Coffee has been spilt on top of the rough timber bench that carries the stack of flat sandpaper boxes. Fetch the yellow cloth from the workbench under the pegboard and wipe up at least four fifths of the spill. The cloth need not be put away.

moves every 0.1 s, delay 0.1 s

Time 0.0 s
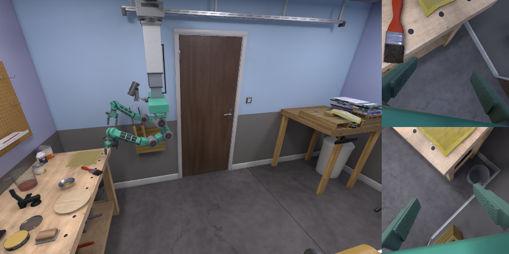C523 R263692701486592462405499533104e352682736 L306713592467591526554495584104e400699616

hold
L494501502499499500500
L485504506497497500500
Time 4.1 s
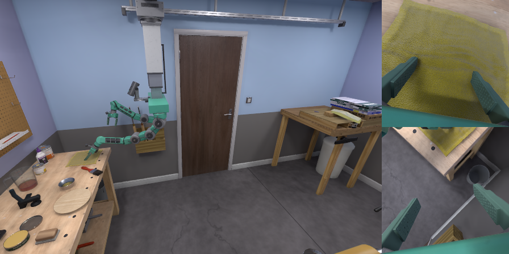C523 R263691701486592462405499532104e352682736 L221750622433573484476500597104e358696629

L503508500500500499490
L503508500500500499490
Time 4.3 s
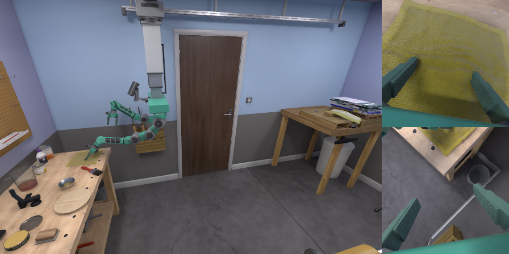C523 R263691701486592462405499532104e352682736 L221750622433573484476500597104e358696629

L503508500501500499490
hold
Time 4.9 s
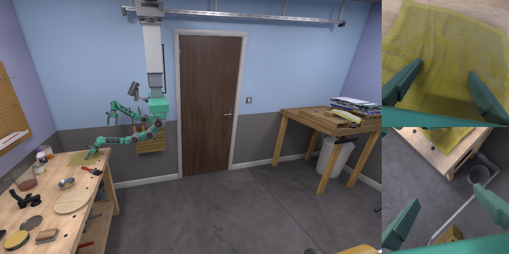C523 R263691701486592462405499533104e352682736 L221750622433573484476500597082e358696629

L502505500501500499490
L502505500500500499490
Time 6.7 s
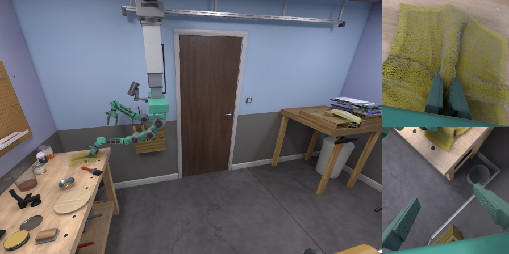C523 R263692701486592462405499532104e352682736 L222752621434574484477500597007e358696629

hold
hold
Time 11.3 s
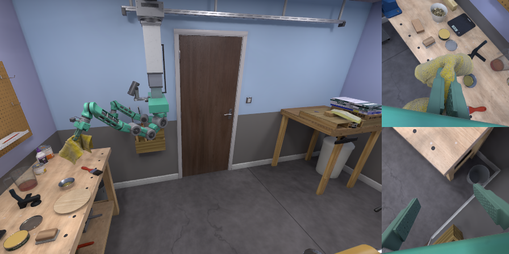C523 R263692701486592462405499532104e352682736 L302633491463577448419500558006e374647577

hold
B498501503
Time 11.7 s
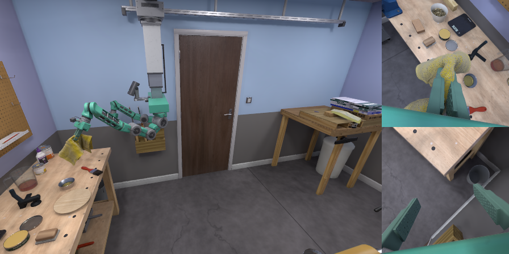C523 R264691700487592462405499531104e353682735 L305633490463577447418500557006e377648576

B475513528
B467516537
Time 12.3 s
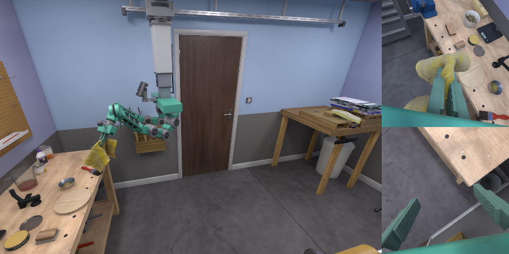C523 R290691668494592460401499513104e371682721 L370633470474577441409500541006e424648568

B440527568
B437528571
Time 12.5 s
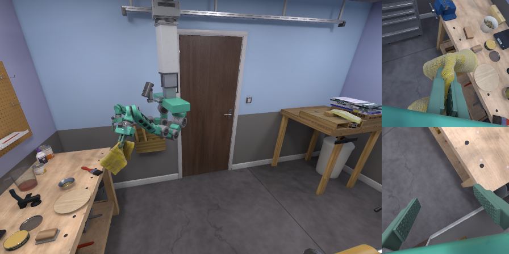C523 R311692650499592460400499500104e381682714 L415633464481577438404500529006e449648568

B436529573
B435529574
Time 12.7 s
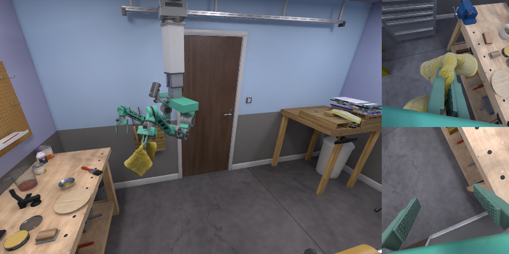C523 R325691640503592460400499492104e393682708 L445633463487577437402500521006e477648570

B435529574
B436528572
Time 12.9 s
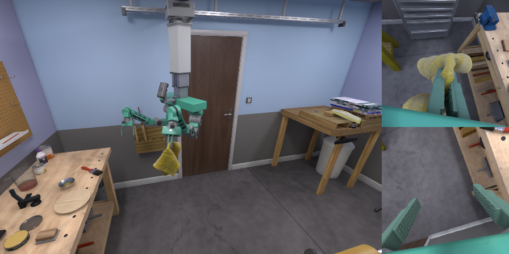C523 R352692626508592461402500478104e406682703 L494633467495577436400500507006e505648576

B440527569
B443526565
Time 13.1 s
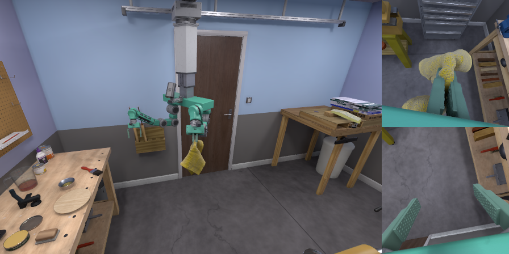C523 R367692620511592462404499471104e418682700 L521633473500577436400500499006e530648584

B447524561
B452522555
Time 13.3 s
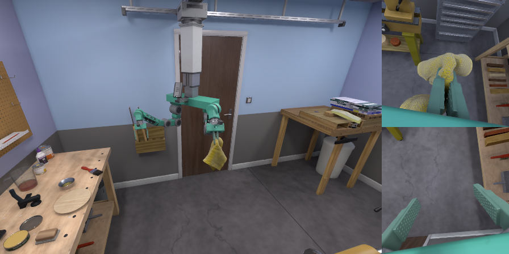C523 R390692613516592463408499460104e429682699 L560633484508577436401500488006e551648593

B458519548
B464517541
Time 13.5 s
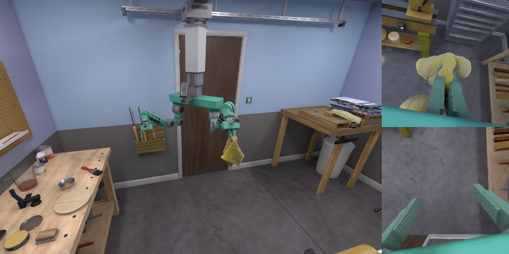C523 R401692610517592464411499455104e438682698 L578633491511577437401500483006e568648602

B472514533
B480510524
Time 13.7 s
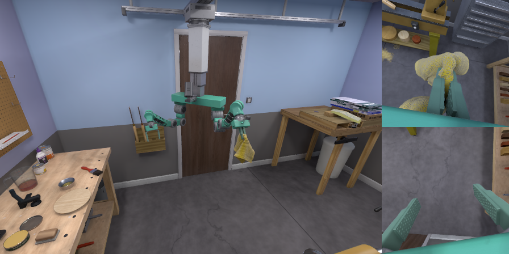C523 R412692609519592465413499450104e444682698 L595633499514577437403500478006e579648609

L499500499500499500500 B487506514
B494503506
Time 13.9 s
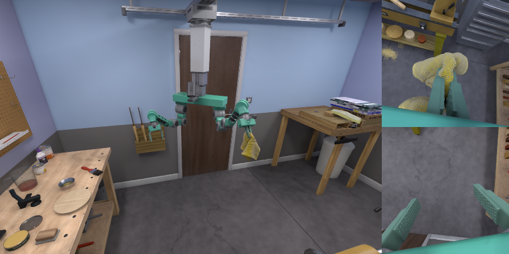C523 R418692608520592465414499448104e447682699 L604634503516577438403500475006e584648613

B499505506
B499512512
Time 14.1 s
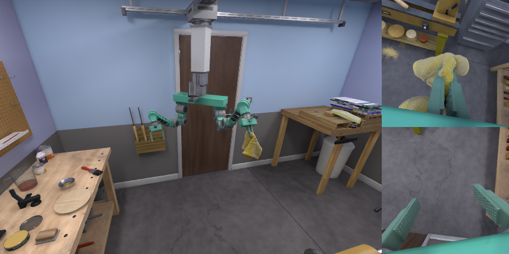C523 R418692608520592466415499448104e448682698 L605634503516577438403500474006e585648613

B496520521
B492529530
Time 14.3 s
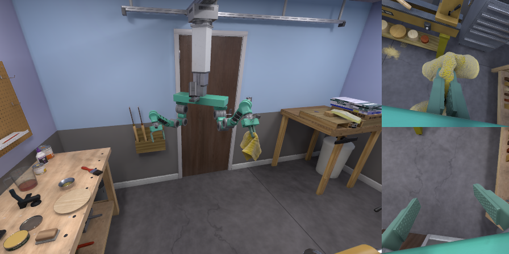C523 R425691603521592466416499445104e452682695 L614634505519577438404500471006e591648614

B490537539
B489544546
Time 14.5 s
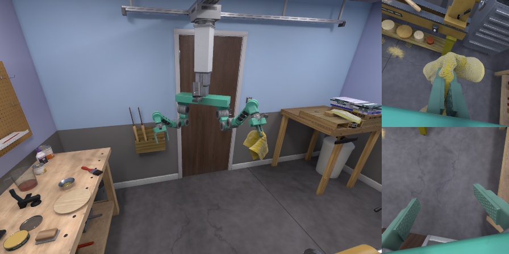C523 R438691597523592467419499441104e461682690 L633634509522577440406500466006e604648616

B487550552
B485555558
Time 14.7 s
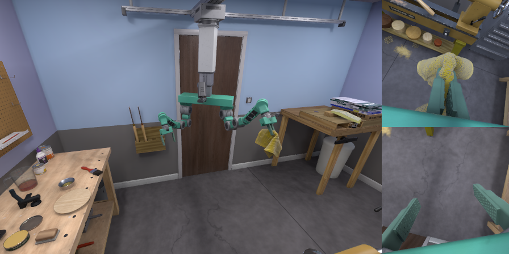C523 R463691586526592470426499433104e473682683 L666634518528576442410500457006e622648621

B484560564
B483564568
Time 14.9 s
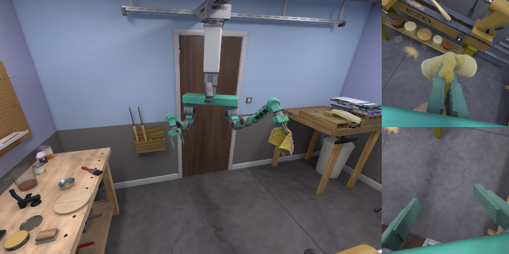C523 R482691580528592472431499428104e488682675 L689634527532577444413500450006e642648628

B481566571
B481567572
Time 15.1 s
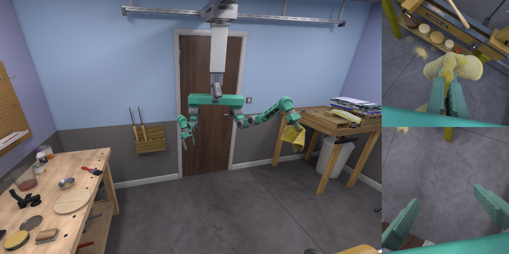C523 R518691572532592476441499419104e506682669 L730633547539576449420500439006e665648638

B480569573
B481568572
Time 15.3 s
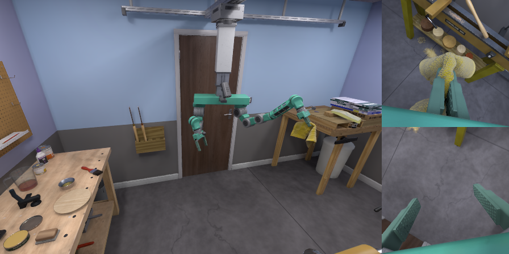C523 R548691570534592480450499413104e526682665 L762633568544576453427500431006e686648651

B481567572
B482564569
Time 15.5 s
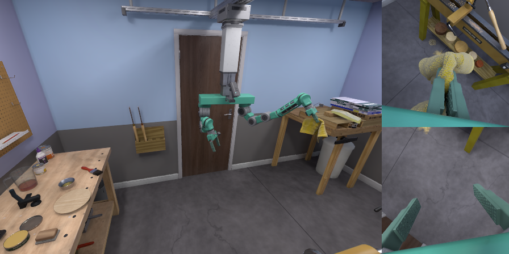C523 R570692570536592482457499410104e545682663 L783633585548576457433500426006e706648666

B483561565
B485556560
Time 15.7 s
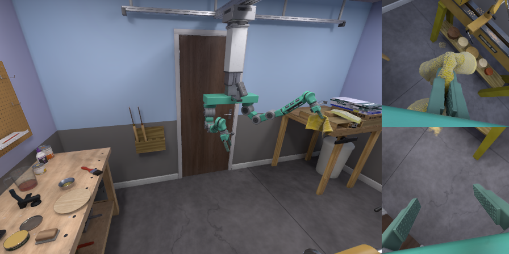C523 R604692574538592487469499405104e563682663 L813633615553576463443500418006e723648682

B487551554
B488545548
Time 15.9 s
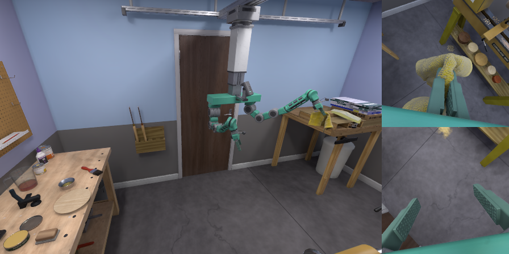C523 R624692579539592490476499403104e578682664 L830633636555577467449500414006e736648697

B490539541
B492531533
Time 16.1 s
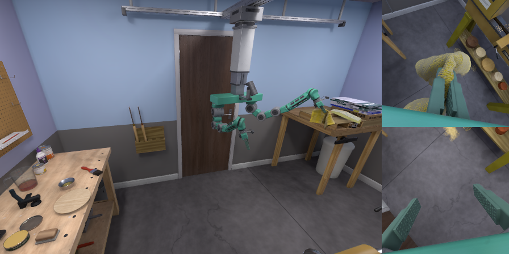C523 R637692582539592492481499402104e590682666 L839633649557576470453500411006e745648709

B495523524
B497514515
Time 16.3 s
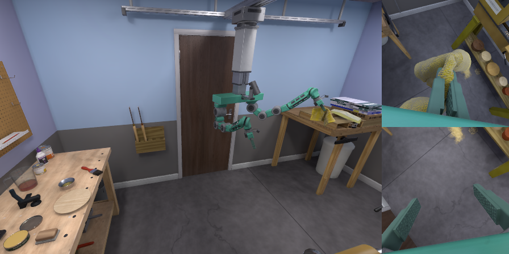C523 R648692586539592493485499401104e597682667 L848633662558577473457500410006e750648716

B499506507
B502504506
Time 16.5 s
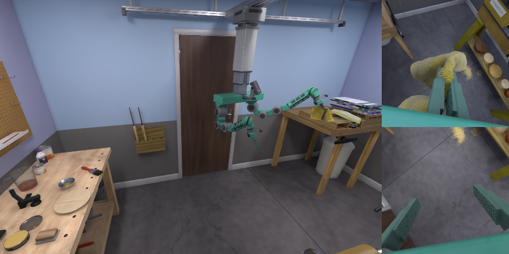C523 R650692587539592494486499401104e599682668 L849633664558577473458500409006e752648719

B507508511
B513516520
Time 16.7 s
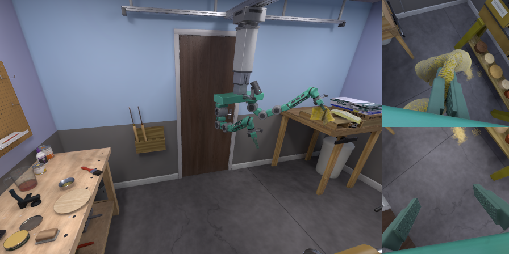C523 R653691586539592494487499401104e601682666 L851634666559577474460500409006e754648720

B518524530
B522531539
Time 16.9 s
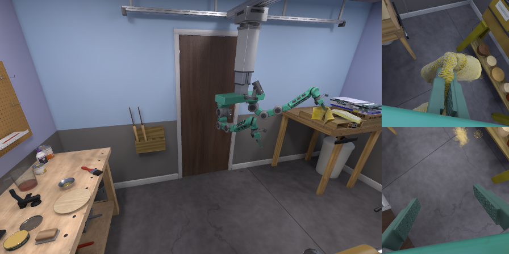C523 R669691586540592496493499400104e610682664 L862634676560577477465500406006e760648723

B526537547
B530543553
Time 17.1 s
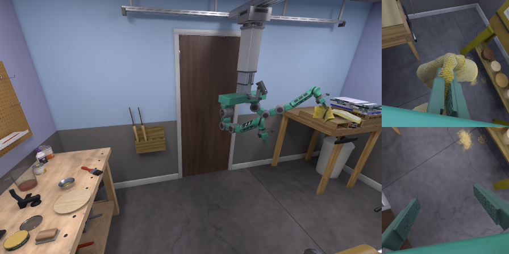C523 R684692586540592499498499400104e623682660 L872634687561577481470500405006e769648729

B533547559
B536551564
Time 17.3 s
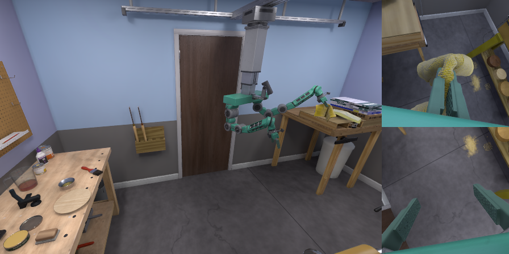C523 R708691588540592502507499400104e642682657 L887634705563576486478500402006e781648738

B538555569
B539557571
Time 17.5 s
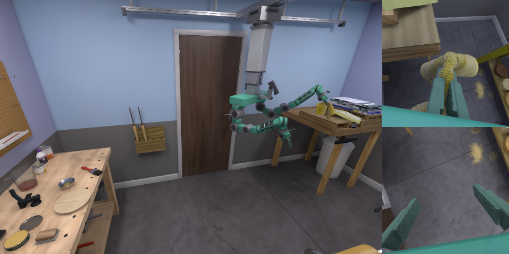C523 R737691593539592506517499401104e664682654 L903634728564577492488500401006e793648750

B539558572
B540559573
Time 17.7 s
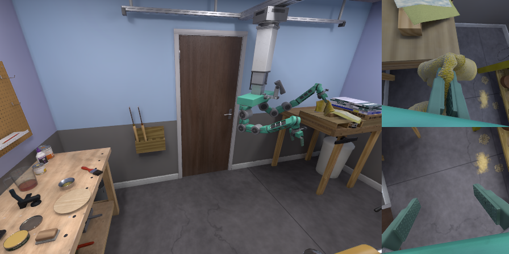C523 R773691605538592511530499405104e686682655 L919634760564577501502500400006e805648764

B540558573
B539557571
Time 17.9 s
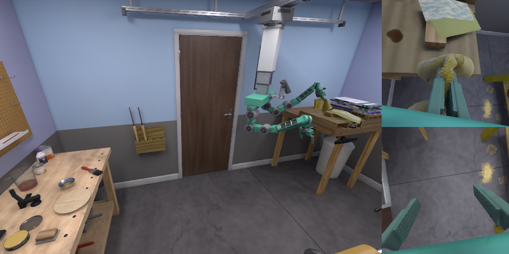C523 R795691614537592515538499407104e710682658 L927633782564576506510500401006e816648780

B537554567
B535551564
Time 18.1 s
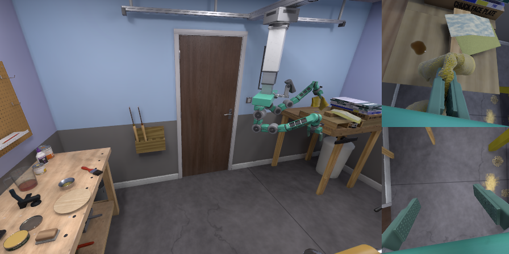C523 R820692628535592518547499412104e731682663 L935633808563576513520500402006e824648795

B532547559
B529541552
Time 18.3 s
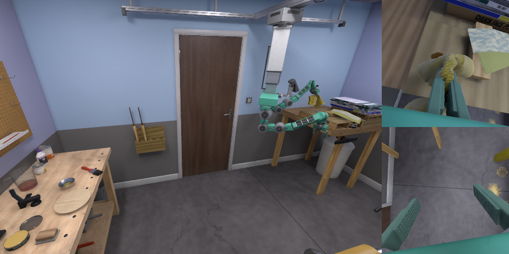C523 R841691643534592522555499416104e749682669 L939633833562576519529500404006e830648809

B526536546
B522530539
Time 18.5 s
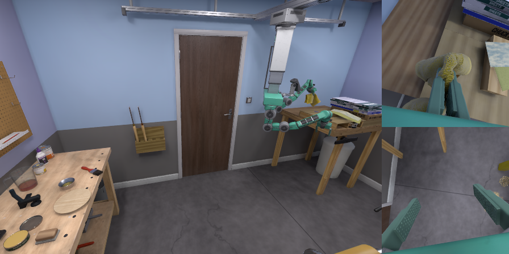C523 R860691658532592524562499421104e763682675 L941633856560576524537500407006e833648821

L499500500 B517523530
B512516521
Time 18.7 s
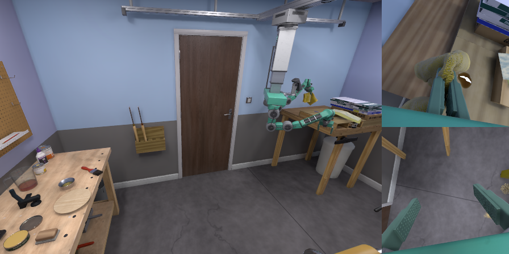C523 R868692666531592526565499424104e772682680 L941633867559576526541500409006e835648828

B507509512
hold
